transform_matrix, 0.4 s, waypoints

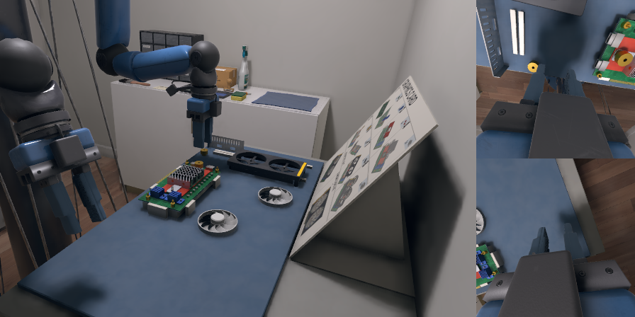R 401 -285 969, 46 -10 -89, -21 -98 0, 28. L 346 184 923, 0 0 -100, 1 -100 0, 35. Base. Camera 738 -577 1253, -32 86 -41, 93 37 6
right matrix: 0.866 -0.208 0.455 0.401 -0.184 -0.978 -0.097 -0.285 0.465 0.000 -0.885 0.969; gripper: 0.028
left matrix: 1.000 0.006 0.001 0.346 0.006 -1.000 -0.004 0.184 0.001 0.004 -1.000 0.923; gripper: 0.035
base: 0.000 0.000 0.000

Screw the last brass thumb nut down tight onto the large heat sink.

left matrix: 0.903 0.430 0.003 0.337 0.430 -0.903 -0.006 0.209 0.000 0.007 -1.000 0.917
